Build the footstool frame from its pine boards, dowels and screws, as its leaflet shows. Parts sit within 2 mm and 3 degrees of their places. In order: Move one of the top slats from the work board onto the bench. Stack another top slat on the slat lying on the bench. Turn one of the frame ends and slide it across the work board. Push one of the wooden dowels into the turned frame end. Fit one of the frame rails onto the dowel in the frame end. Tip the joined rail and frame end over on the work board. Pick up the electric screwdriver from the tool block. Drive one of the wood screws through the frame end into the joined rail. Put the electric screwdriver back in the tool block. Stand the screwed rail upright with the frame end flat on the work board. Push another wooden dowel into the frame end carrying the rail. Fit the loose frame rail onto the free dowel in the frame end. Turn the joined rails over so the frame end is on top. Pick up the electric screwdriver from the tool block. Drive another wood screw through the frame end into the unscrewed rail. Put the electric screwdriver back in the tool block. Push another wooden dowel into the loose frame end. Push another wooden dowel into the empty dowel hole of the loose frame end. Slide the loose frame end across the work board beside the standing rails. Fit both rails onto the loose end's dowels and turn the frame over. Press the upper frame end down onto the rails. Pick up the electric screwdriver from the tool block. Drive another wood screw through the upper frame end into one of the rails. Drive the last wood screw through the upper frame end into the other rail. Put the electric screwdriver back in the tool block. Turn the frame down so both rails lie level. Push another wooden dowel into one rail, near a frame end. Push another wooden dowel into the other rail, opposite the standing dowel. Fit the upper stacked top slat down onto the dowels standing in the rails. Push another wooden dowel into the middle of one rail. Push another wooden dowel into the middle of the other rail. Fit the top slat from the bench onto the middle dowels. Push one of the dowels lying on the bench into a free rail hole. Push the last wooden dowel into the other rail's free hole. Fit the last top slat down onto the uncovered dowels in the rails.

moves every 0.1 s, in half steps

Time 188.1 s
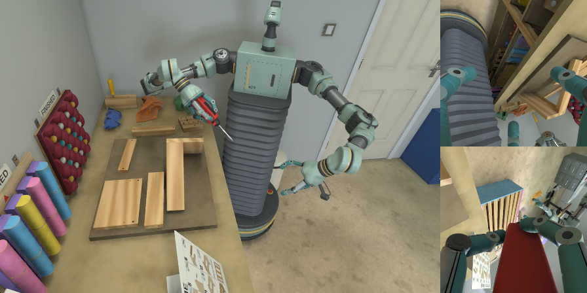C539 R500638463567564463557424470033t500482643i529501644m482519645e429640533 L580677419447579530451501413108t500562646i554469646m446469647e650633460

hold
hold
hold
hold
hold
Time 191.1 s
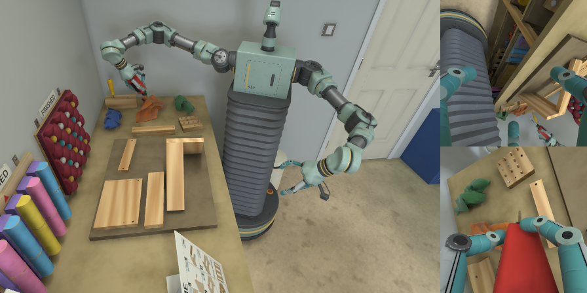C539 R403660564542587526444547432033t500482643i529501644m482519645e427598599 L580677419447579531451501413108t500562646i554469646m446469647e649633460

R406510624522536528500
R410508625519538531500
R411506627515540532500
R414504630511540534500
R414502630507544535500
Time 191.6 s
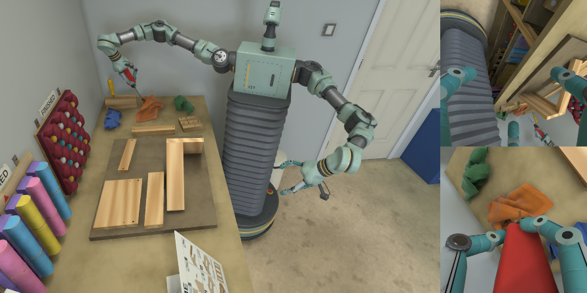C539 R384662589531591527420540456033t500482643i529501644m482519645e429597604 L580677419447579531451501413108t500562646i554469646m446469647e649634460

R418500632501546537500
R422498634494550538500
R434498630487554538500
R445498621484556538500
R463502592485550532500
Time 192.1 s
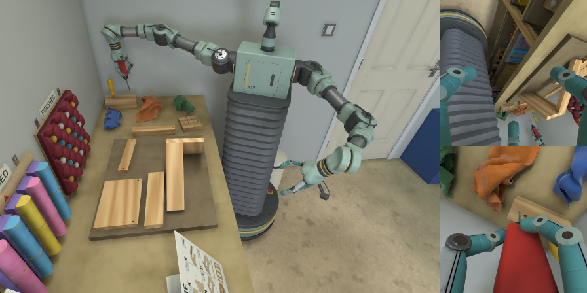C539 R367663617514598513401515491033t500482643i529501644m482519645e430603609 L580677419447579531451501413108t500562646i554469646m446469647e649634460

R478506563487540525500
R492514532492526516500
R498518514496514508500
R501514502
hold
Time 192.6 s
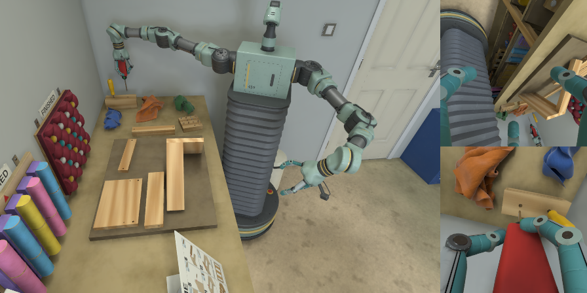C539 R364667625504600505401503511033t500482643i529501644m482519645e432607613 L580677419447579531451501413108t500562646i554469646m446469647e649634460

hold
hold
hold
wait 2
R506494501i451487466
R507494499
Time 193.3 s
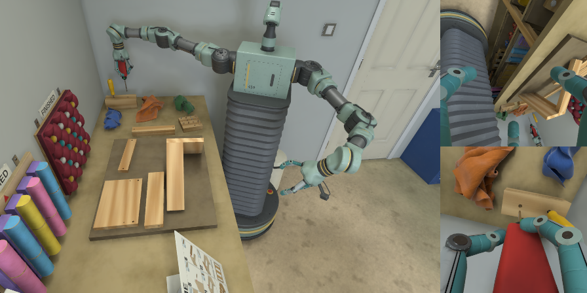C539 R364667625504600505401503510033t500482643i529501644m482519645e431608613 L580677419447579531451501413108t500562646i554469646m446469647e649634460

hold
hold
R503494500
hold
hold
R502510499
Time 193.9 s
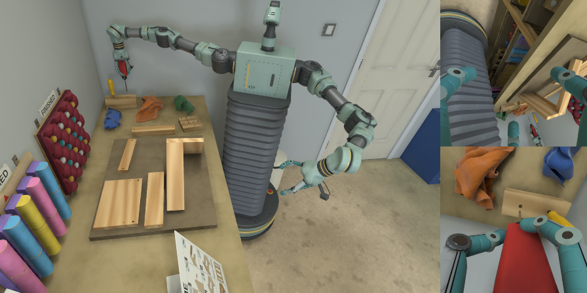C539 R364667625504600505401503511033t500482643i529501644m482519645e432607614 L580677419447579531451501413108t500562646i554469646m446469647e649634460

R500524497e499524498
R500536497501500502500
R500536497
R503528500
R504520502
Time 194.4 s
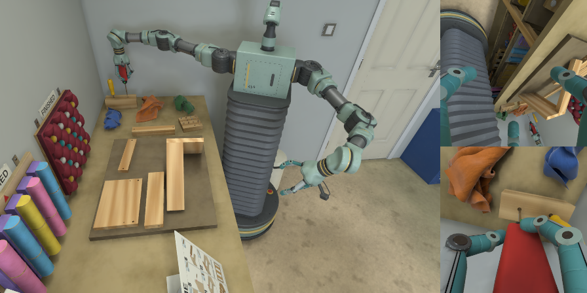C539 R364675624503600506401503511033t500482643i529501644m482519645e432612614 L580677419447579531451501413108t500562646i554469646m446469647e649633460

R504514502
R505510504
hold
R504500502
hold
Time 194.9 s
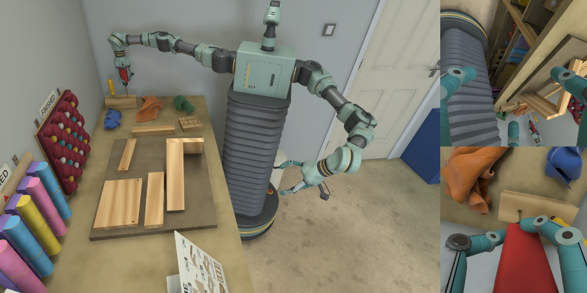C539 R364678624503600506401503511033t500482643i529501644m482519645e432614615 L580677419447579531451501413108t500562646i554469646m446469647e649633460

hold
R503494500
R503496500
R503510500
R504530502
R503546500
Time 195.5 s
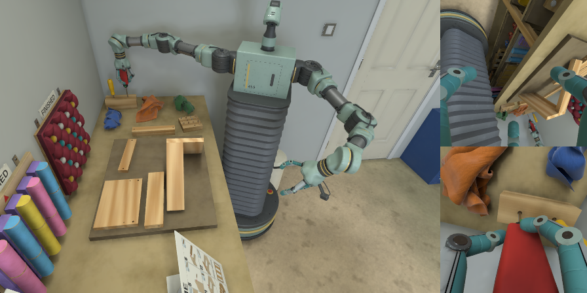C539 R364680624503600506401503511033t500482643i529501644m482519645e432615615 L580677419447579531451501413108t500562646i554469646m446469647e649633460

R501552502
R501542502
R503530500
R504520502
R504514502
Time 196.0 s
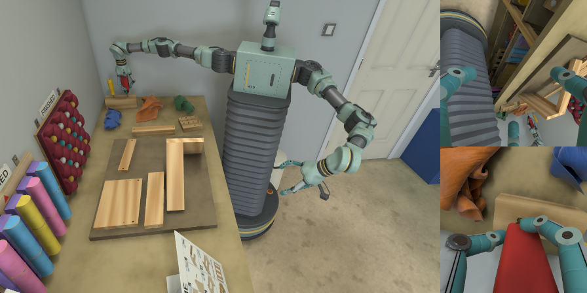C539 R364691624503600506401503511033t500482643i529501644m482519645e431621614 L580677419447579531451501413108t500562646i554469646m446469647e649633460

R504508502
R503500500
hold
hold
hold
R504496502t500522486i460486474m531479477 L504498502499500498500
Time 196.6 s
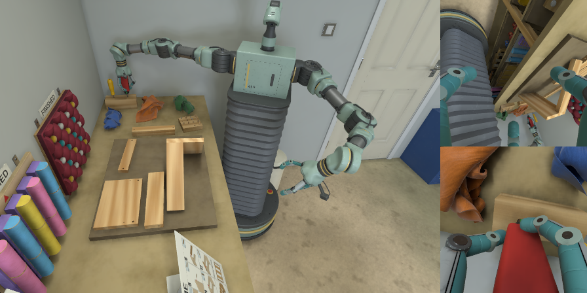C539 R364692624503600506401503511033t500482643i529501644m482519645e431622613 L580677419447579531451501413108t500562646i554469646m446469647e649633460

Rt500508496i485496495m512492494 L504496505
Rt500499500i500500501m499500500 L505494506496500495500
Rt500498500i501502500m498501500 L507494509496500495500
R503494500t500497500i502502500m498502500 L510492513495500494500
Rt500497500i502502500m498502500 L511492517497500492500
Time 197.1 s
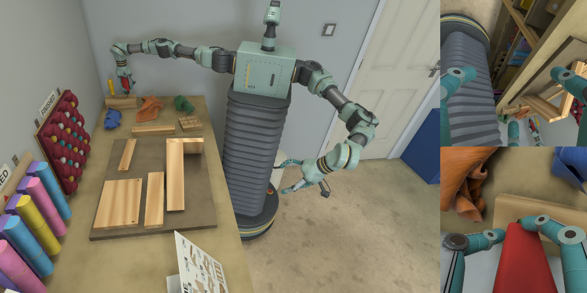C539 R364692624503600506401503511039t500479644i533502645m479520645e431622613 L581677420450582529451501413108t500562646i554469646m446469647e651633461

Rt500483502i507512501m487504501 L512488519495500491500
R503494500t500475503i516518501m479506501 L513488520495500491500
R503480500t500469502i519523501m474509501 L514486522494500492500
R504464502t500474501i517520501m477509500 L517484525494500492500
R504446502t500483500i509513500m485506500 L518482527494500489500
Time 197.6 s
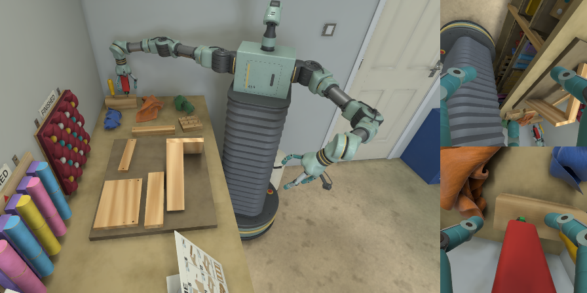C539 R364688624503600506401503511098t500444647i552527647m451530647e431620614 L583674425456586525451500413108t500562646i554469646m446469647e655631462

R504440502 L518482529493500488500
R503436500 L519482531493502488500
R501438502m499500500 L520482532493502488500
R502436503t500499500 L521480534493500488500
R502436503 L523478536493500488500
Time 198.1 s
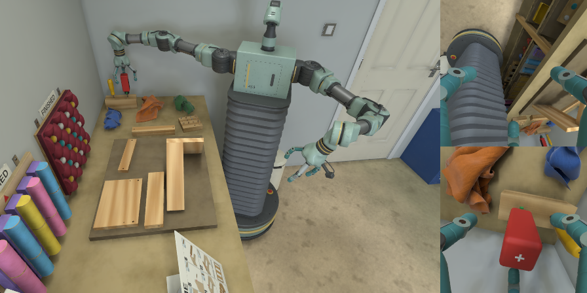C539 R364675624503600506401503511107t500438647i554531646m447531647e432612614 L587671431465591520451500413108t500562646i554469646m446469647e661627465

R504440502 L524478537493500488500
R504446499499498498500 L523478536493500488500
R506458495499486498500 L523480536493500488500
R512468486498472494500e503488498 L521480537493500488500
R527472469497454490500 L523480536493502488500
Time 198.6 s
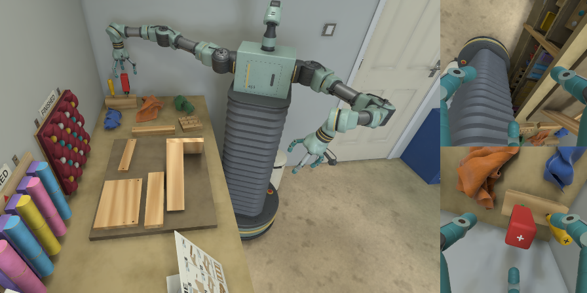C539 R365665623505600505400505500108t500438647i554531646m446531647e432606614 L592667439474595515451500413108t500562646i554469646m446469647e666623467

R540470451495444484500 L523478536493500488500
R558464435494434479500 L523480536493500488500
R570462418492430476500 L521478534493500488500
R583460405489428476500 L521480534495500486500
R590460397484430477500 L520480532493502488500
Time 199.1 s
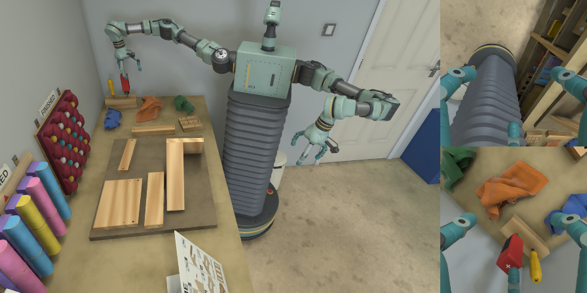C539 R379658606518598506415518451108t500438647i554531646m447531647e436598617 L597663446483598509451500413108t500562646i554469646m446469647e669618470

R596460395484432479500 L519482531493500488500
R602460396482434483500e523472520 L519484528493500488500
R607460397481434489500e524482524 L518484527494500489500
R608460398481434495500e521490524 L517486525494500489500
R611460399480434500500e520494522 L516486523495500491500
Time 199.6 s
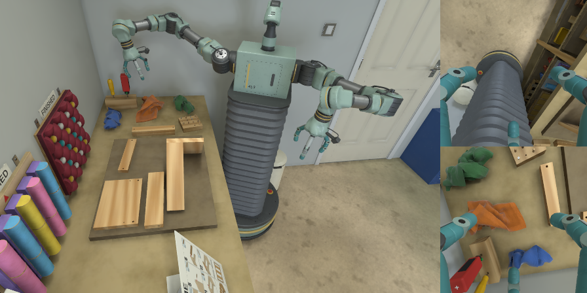C539 R401649582524597505452516414108t500438647i554531646m446531647e442591622 L601660451492600504451500413108t500562646i554469646m446469647e671614471

R614460402482434506500e518498519 L514488522495500491500
R613460407481434515500e515506519 L512488519495500491500
R610464417483434521500e509510515 L509490515497502492500
R595468434484438525500e507512512 L508492514495500494500
R580474450488444524500e502508506 L506494511496500495500
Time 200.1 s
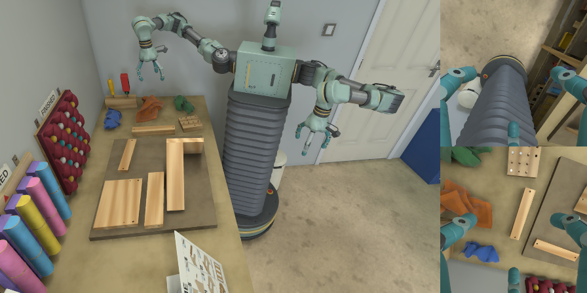C539 R422643565511599503495504400108t500438647i554531646m446531647e446592627 L602658454498600501450500413108t500562646i554469646m446469647e671611471

R554482468490458520500e501508504 L505496509496500495500
R534488481494470515500e500504503
Re498504501
R504496499
R501496502
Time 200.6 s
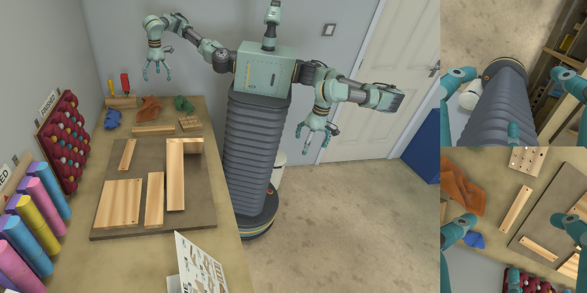C539 R429640560500600500517500401108t500438647i554531646m446531647e446592628 L603658455500600500450500413108t500562646i554469646m446469647e670610471

R501496502500500500500
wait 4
L504498502
hold
R501498502
hold
hold
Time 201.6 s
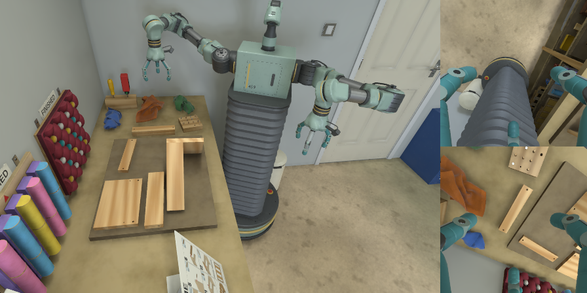C539 R429640560500600500517501401108t500438647i554531646m446531647e446592628 L603658455500600500450500413108t500562646i554469646m446469647e671610471

B502502496
R502498503 B507508486
B514516470
L505502496 B523525453
B530531439
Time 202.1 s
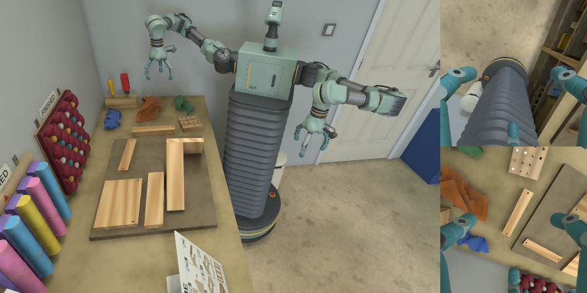C539 R431641564500600500511500401108t500438647i554531646m446531647e455592630 L600657450500600499446499416108t500562646i554469646m446469647e668611458

B535536430
B538539425
B539540423
B538538425
B534535431
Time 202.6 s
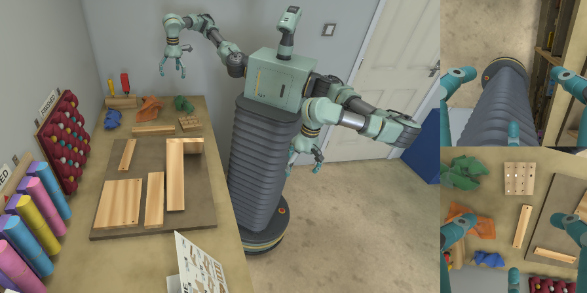C539 R450640574500600501484501401108t500438647i554531646m446531647e487592633 L581658419500600500425500434108t500562646i554469646m446469647e650611413

B529530442
B521523455
B514515471
B506507486
B505507489
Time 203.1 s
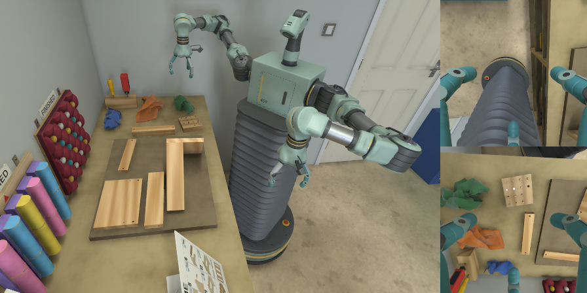C539 R461640578500600501470501405108t500438647i554531646m446531647e506592632 L568658406500600500417500445108t500562646i554469646m446469647e636610390

B508513478
B516524459
B523532444
B529539433
B532543427
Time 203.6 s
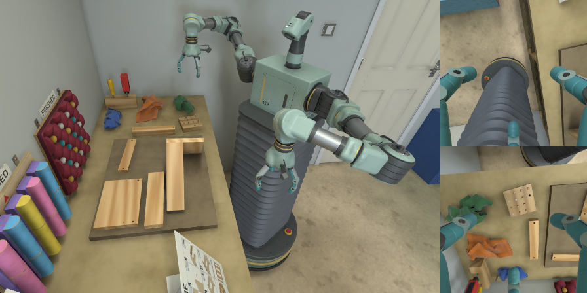C539 R473640583500600500457500410108t500438647i554531646m446531647e525592628 L555657397500600500410499457108t500562646i554469646m446469647e620611371

B533545423
B532543424
B530540429
B526534439
B520527452
